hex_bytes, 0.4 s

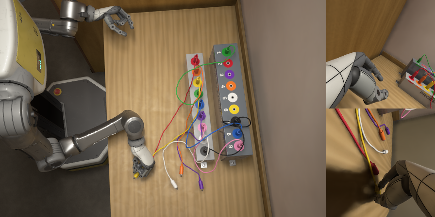R -110 1443 90, -41 71 -58, 81 -2 -59, 0, tips 17 39 134, 20 64 137, 7 47 78, -11 44 69. L -152 1299 658, 66 50 -56, -65 0 -76, 12, tips 15 -30 134, 17 -71 135, 7 -47 80, -11 -44 71. Base. Camera 1460, -1 97 24, 100 1 0

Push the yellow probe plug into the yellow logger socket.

79A80A79C800800800FFF80F8227DF80F7D17CA8008027C98008017DE8007F9809800800800E1C800800800800800800800800800800800800800800800
